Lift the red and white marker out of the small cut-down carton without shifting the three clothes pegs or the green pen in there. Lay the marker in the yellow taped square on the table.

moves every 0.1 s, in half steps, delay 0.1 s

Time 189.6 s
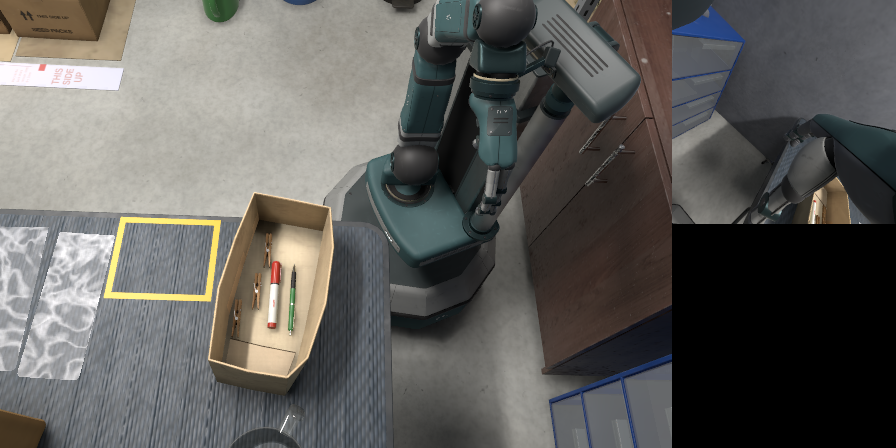C564 R565679358501600500502500400096t515488623i521606624m504606625e558695444

hold
R500498500
R500490500e500490500
R500480500e500478502
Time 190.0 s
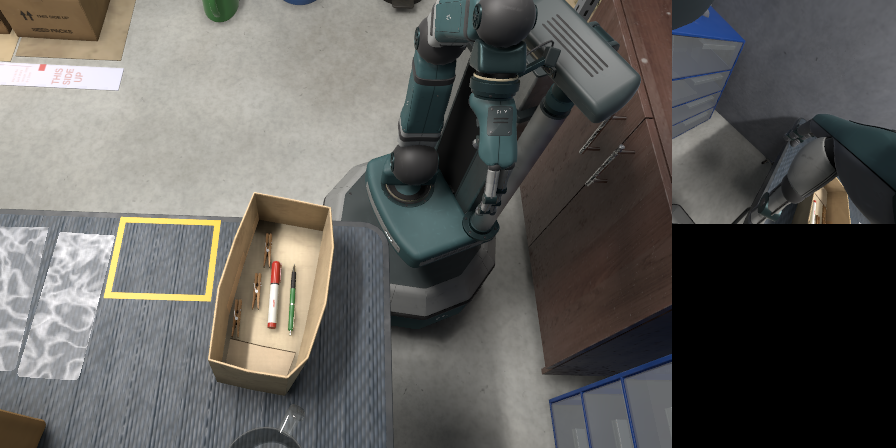C564 R565678358501600500502500400096t515488623i521606624m504606625e558695444

R500470500e500468502
R500460500e500462500
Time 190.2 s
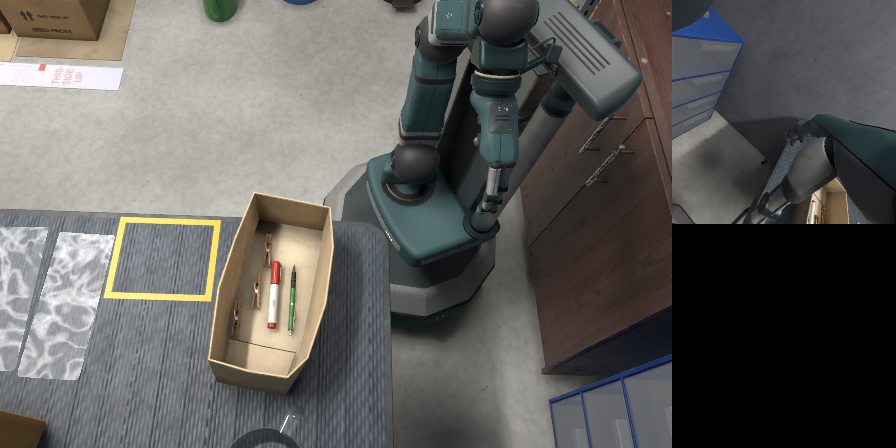C564 R565676358501600500502500400096t515488623i521606624m504606625e558693444

R500450500e501456494
R500446500e500454492
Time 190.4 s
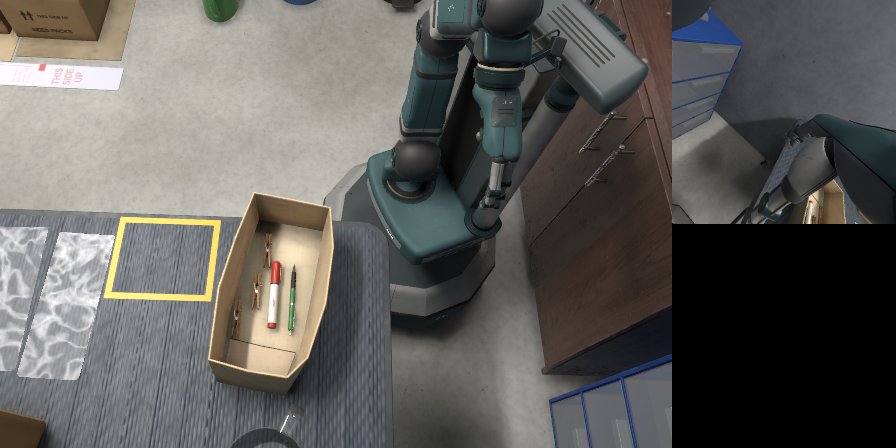C564 R565673358501600500502500400096t515488623i521606624m504606625e558689443

R500450500e501456494
R500456500e500458498
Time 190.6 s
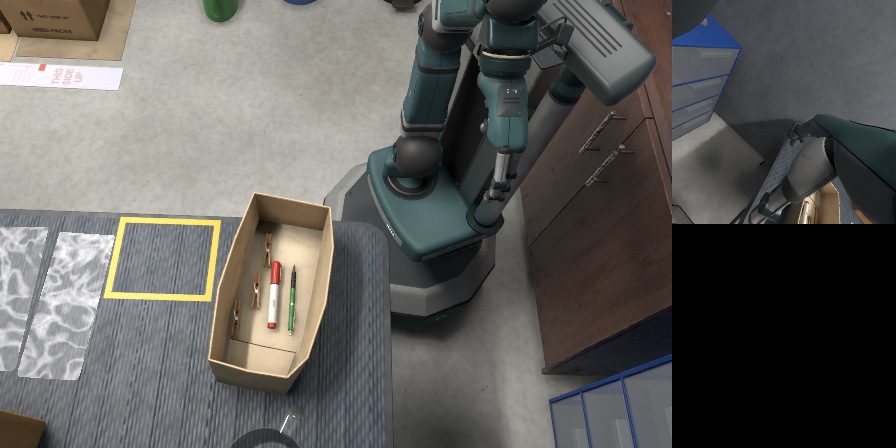C564 R565668358501600500502500400096t515488623i521606624m504606625e558684442

R500458500e500458500
R500458500e500458500
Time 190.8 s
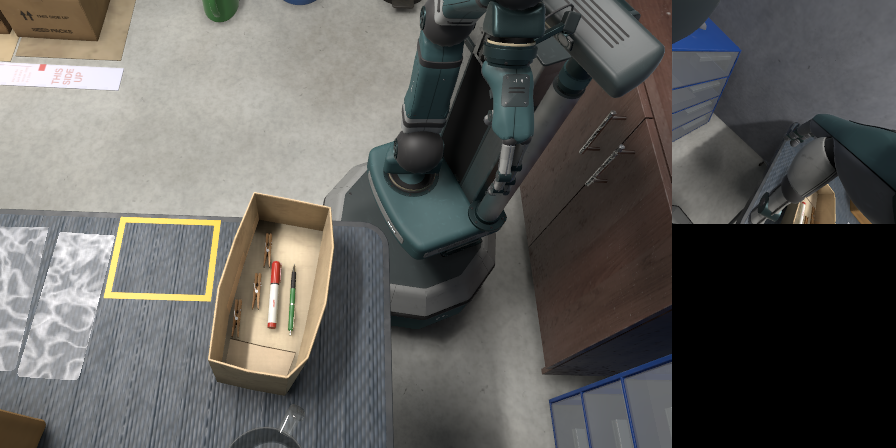C564 R565662358501600500502500400096t515488623i521606624m504606625e558680442

R500458500e500458502
R500458502e500458502
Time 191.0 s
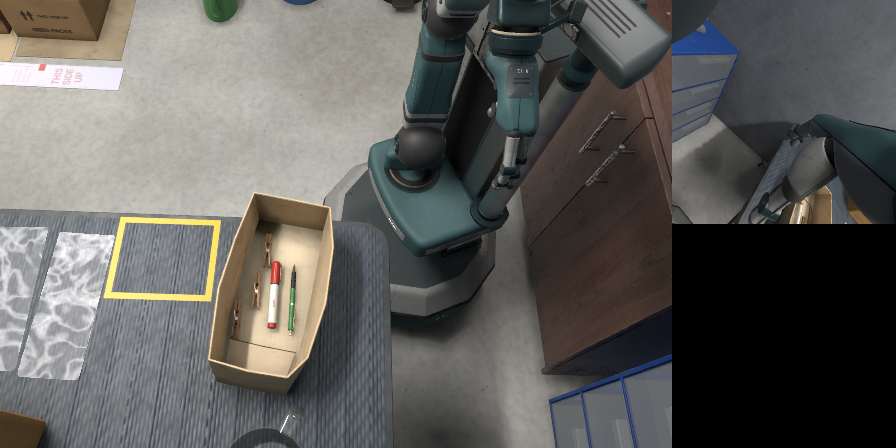C564 R565657358501600500502500400096t515488623i521606624m504606625e558675442

R500458502e500458502
R500458500e500458500
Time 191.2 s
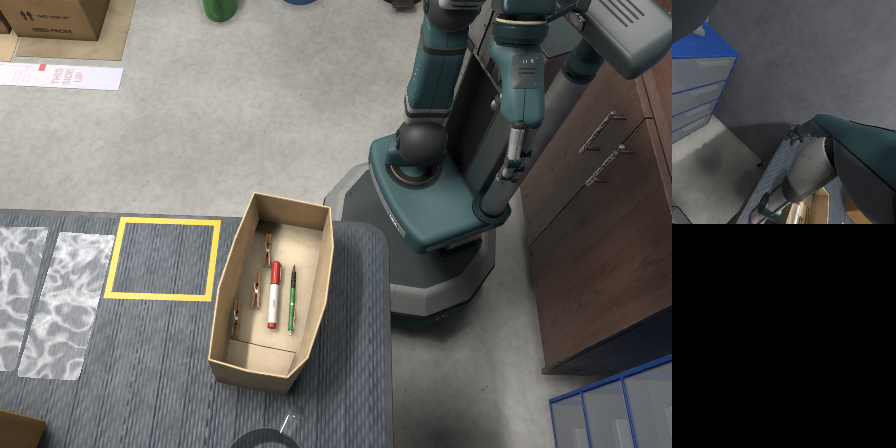C564 R565654358501600500502500400096t515488623i521606624m504606625e558671442

R500458500e500458502
R500458500e500458500
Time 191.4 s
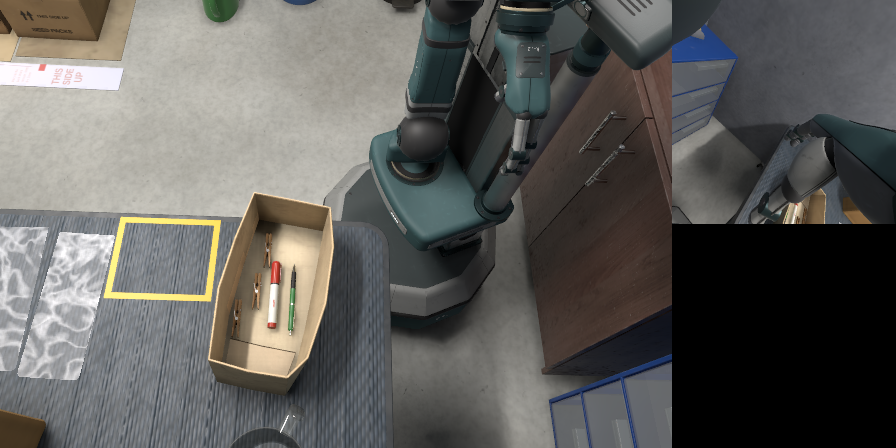C564 R565648358501600500502500400096t515488623i521606624m504606625e558666442

R500460500e500458502
R500460500e500458502
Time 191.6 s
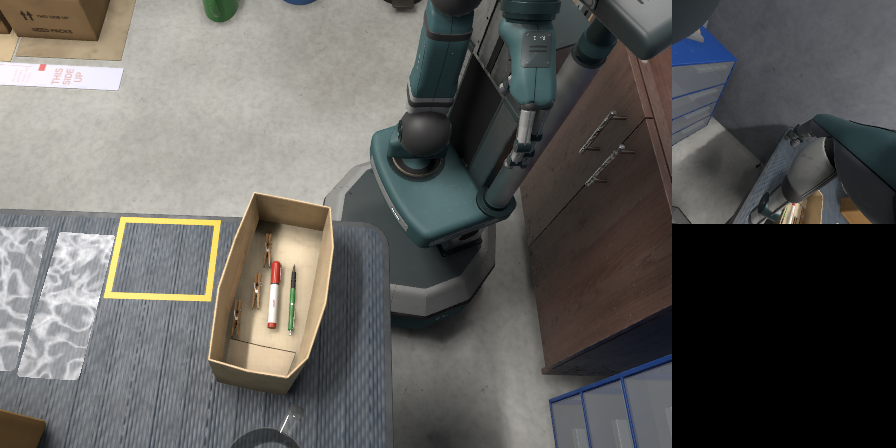C564 R565644359501600500502500400096t515488623i521606624m504606625e558662442

R500458500e500458502
R500456500e500458498
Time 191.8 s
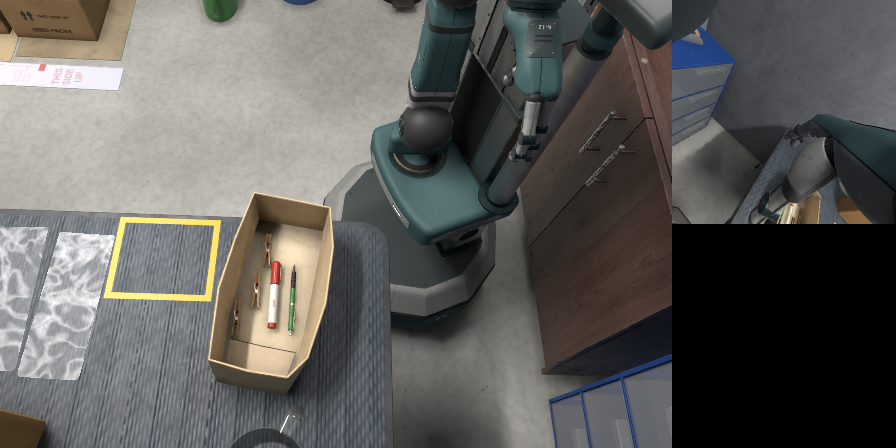C564 R565640358501600500502500400096t515488623i521606624m504606625e558657442

R500458500e500458500
R500458500e500458500
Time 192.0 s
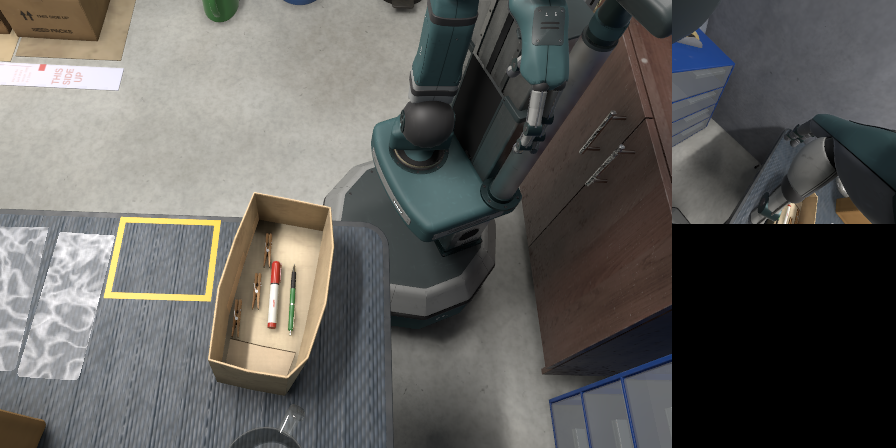C564 R565635358501600500502500400096t515488623i521606624m504606625e558653442

R498460500e500458502
R500458500e500458500
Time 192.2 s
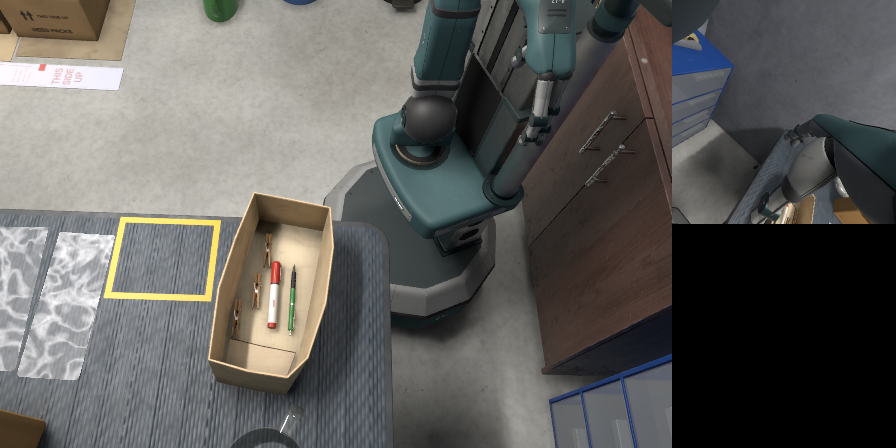C564 R565630358501600500502500400096t515488623i521606624m504606625e558649442

R500460500e501458504
R500466500e500458510
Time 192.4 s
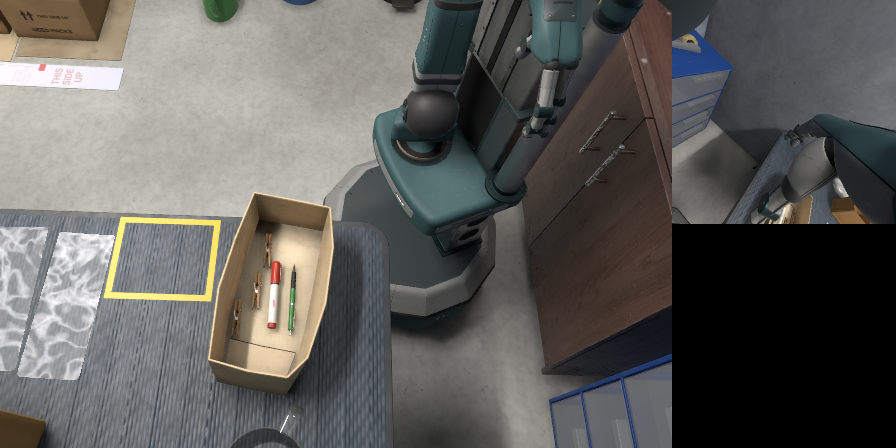C564 R565626358501600500502500400096t515488623i521606624m504606625e558644442

R500478500e500468512
R500488500e499484506
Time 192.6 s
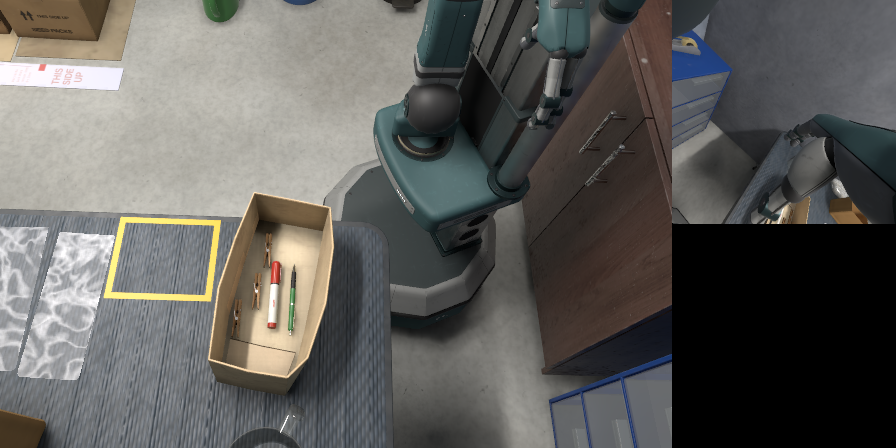C564 R565622358501600500502500400096t515488623i521606624m504606625e558640443

hold
hold
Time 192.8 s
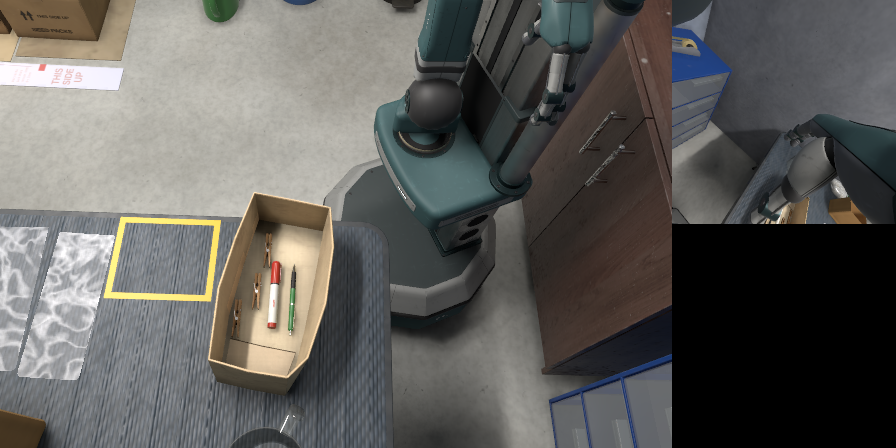C564 R565621358501600500502500400096t515488623i521606624m504606625e558638444

hold
hold
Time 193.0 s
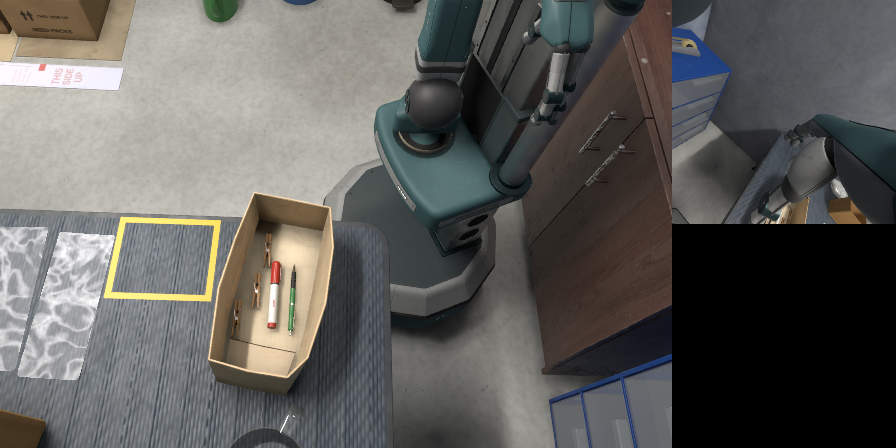C564 R565621358501600500502500400096t515488623i521606624m504606625e558638444

hold
Ri499500500m500491500
Ri497500500m500470494
Ri495500500m501447474
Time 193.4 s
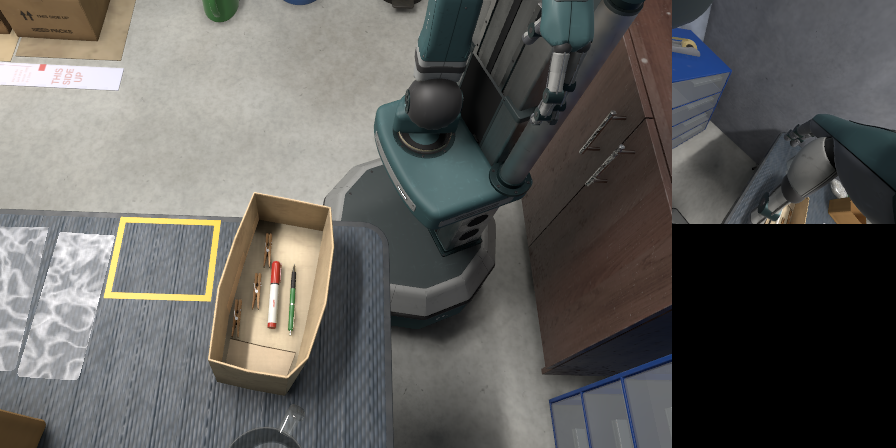C564 R565621358501600500502500400096t515488623i521606624m504606625e558638444

Ri495500500m502448453
Rm502468456
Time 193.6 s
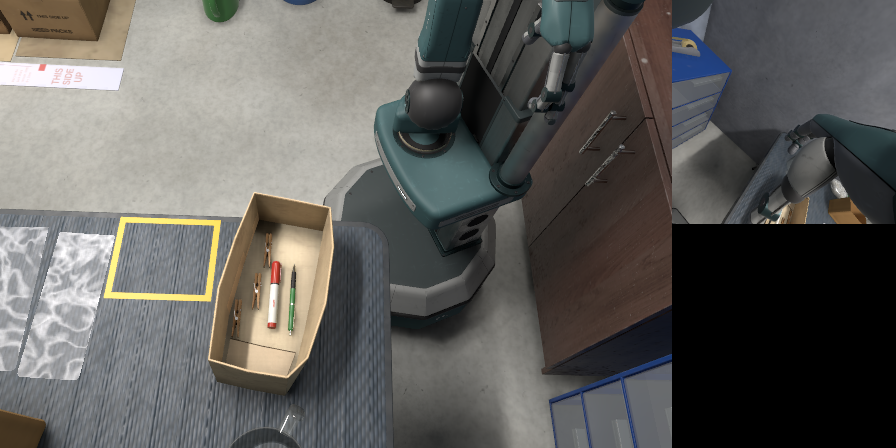C564 R565621358501600500502500400088t515488623i519605624m504576619e558638444

Rm501489473
hold
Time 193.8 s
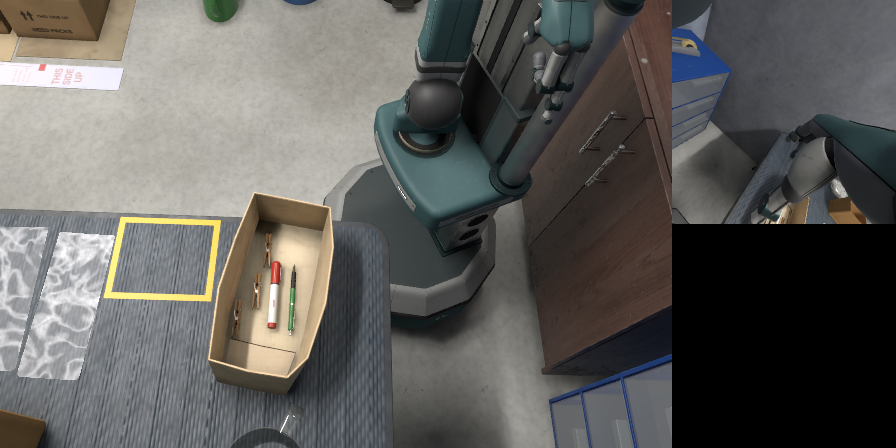C564 R565621358501600500502500400072t515488623i516605624m506546584e558638444

Rm500499497
hold
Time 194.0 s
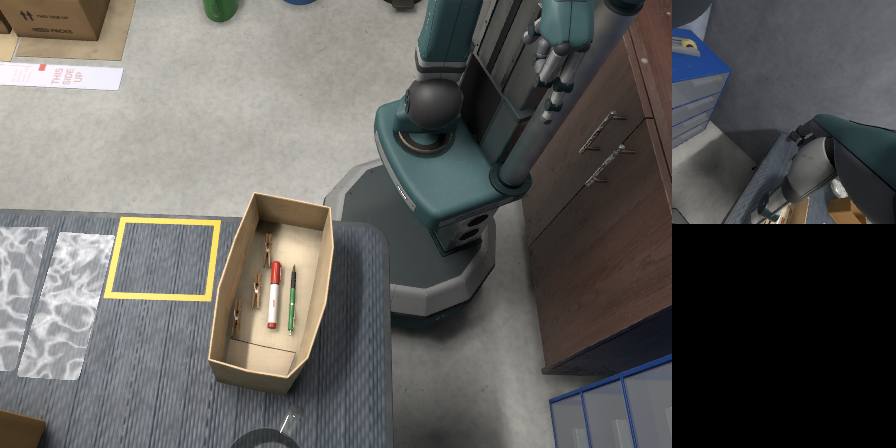C564 R565621358501600500502500400072t515488623i515605624m506544575e558638444

R498500498t500504501i500492501
R484510483500508498500t500512502i500483502
R467520464499518496500t500511501i500484501
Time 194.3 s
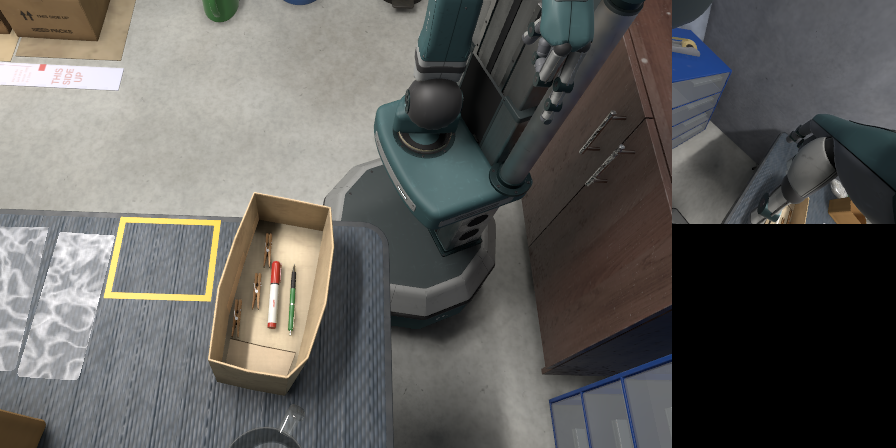C564 R564621358501600500502500400070t515488623i515604624m506543574e558638444

R449530449497526496500t500513500i500487500
R438538443497530494500t500510500i500488500
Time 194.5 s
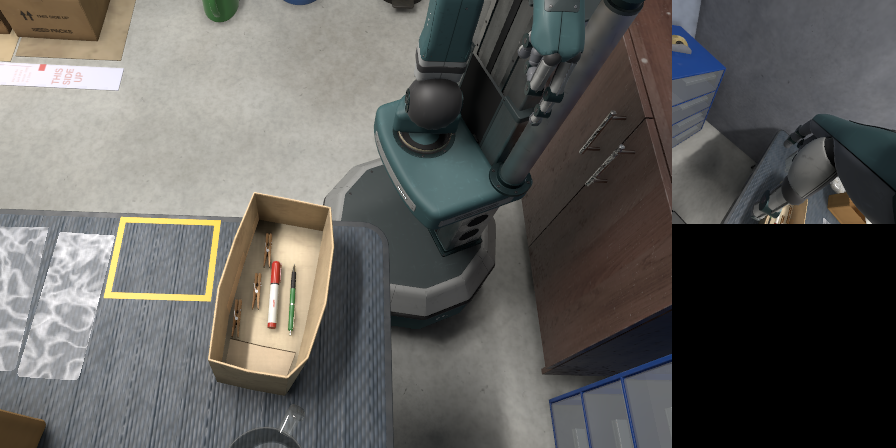C564 R562623355502600500496500400055t515497625i515591626m506543574e559638443

R428546443497532494500t500511500i500487500
R422550444497534494500t500513500i500488500
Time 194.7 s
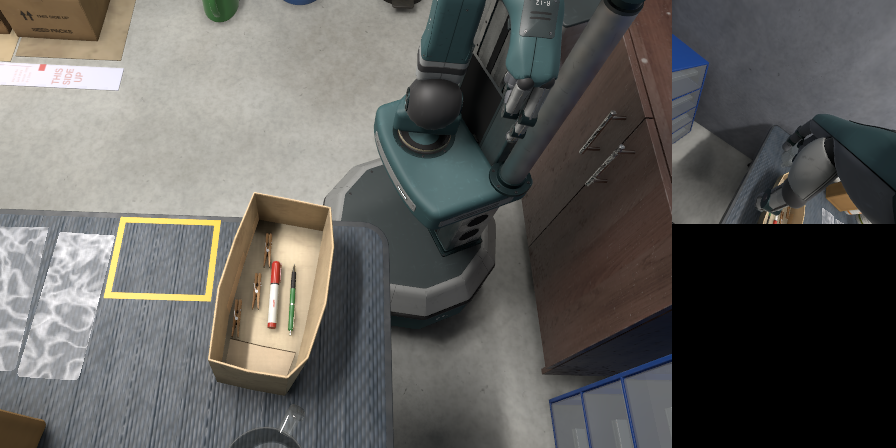C564 R556627349504600499486499401046t515503624i515585625m506543574e560637442

R417552449495534495500t500511500i500488500
R414554455493534493500t500510500i500490500
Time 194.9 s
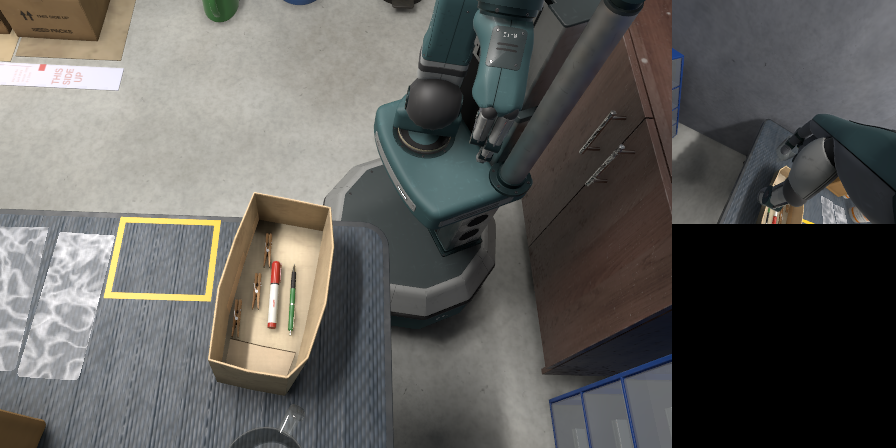C564 R548632343506600497474499403035t515510625i515576625m506543574e561637441

R413558462493534493500t500509500i500495500
R412562466493534493500t500510500i500496500
